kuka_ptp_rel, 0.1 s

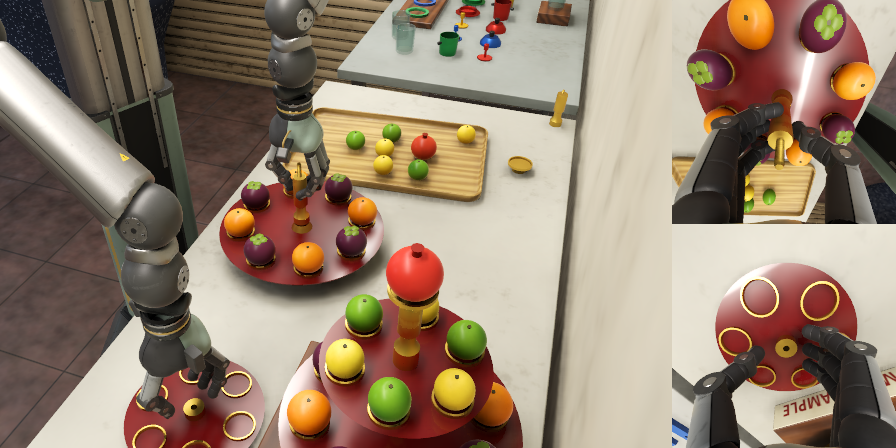R joints 78 30 -123 57 -52 11 31, 604 -332 846, 0 0 -100, -5 100 0, 43, tips 0 -32 145, 23 29 146, 0 29 146, -23 29 146. L joints 98 7 -130 103 -50 0 -147, 442 39 941, -1 0 -100, -87 -50 0, 21, tips 0 16 144, 23 -10 144, 0 -22 147, -23 -9 144. Torso joints 888. Base. Camera 1128 -557 1585, -55 55 -63, 71 70 0

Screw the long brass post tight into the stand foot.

R: GRIP(43.2)
L: PTP_REL {A1 0.08, A2 -0.39, A3 -0.06, A4 0.08, A5 -0.21, A6 -0.17, A7 -0.41}
L: GRIP(21.7)
L: SET_index({index_x 0.0, index_y -1.0, index_z 0.0})
L: SET_ring({ring_x 0.0, ring_y -1.3, ring_z 0.1})
